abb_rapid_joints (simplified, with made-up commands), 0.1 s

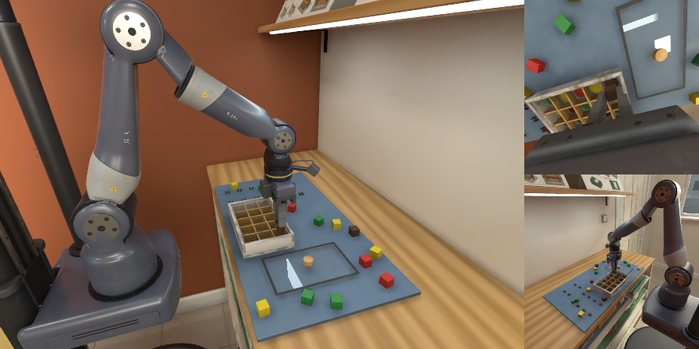R joints 0 26 100 0 54 1, 447 0 88, 0 0 -100, -1 -100 0, 21. Torso joints 498. Base. Camera 250 -600 509, 23 88 -42, 96 -27 -5
MoveAbsJ [0.0,25.9,100.1,-0.1,53.8,0.9], v10, fine, tool0;
g_MoveTo 21.1;
Set_torso [497.9];
Set_base [0.0,0.0,0.0];

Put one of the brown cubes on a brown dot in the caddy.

MoveAbsJ [-0.1,27.1,100.8,-0.1,51.9,1.0], v50, fine, tool0;
g_MoveTo 19.7;
